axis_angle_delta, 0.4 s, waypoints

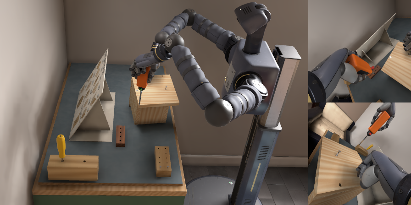R 490 -11 212, 18 29 -94, 21 92 32, 0, tips 21 44 80, 17 51 125, 7 43 74, -10 40 66, -22 39 59. L 515 206 352, 6 -13 -99, -98 20 -8, 36, tips 15 -20 124, 24 -71 125, 7 -71 125, -10 -42 56, -22 -42 51. Base. Camera 465 1508 1093, 0 -83 -55, -100 -5 8

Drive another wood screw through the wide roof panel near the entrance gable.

right position: 0.2 -0.2 -1.0; rotation: -0.80 0.60 -0.02 0.9; thumb: 0.0 0.1 0.0; index: -0.1 0.1 0.0; middle: 0.0 0.0 0.0; ring: 0.0 0.0 0.0; little: 0.0 0.0 0.0
left position: -6.3 -8.1 2.8; rotation: -0.15 -0.11 -0.98 14.9; gripper: 2.1; thumb: 0.3 -3.4 -1.1; index: -0.2 1.8 -0.5; middle: -0.1 1.7 -0.6; ring: 0.0 0.0 0.0; little: 0.0 0.0 0.0
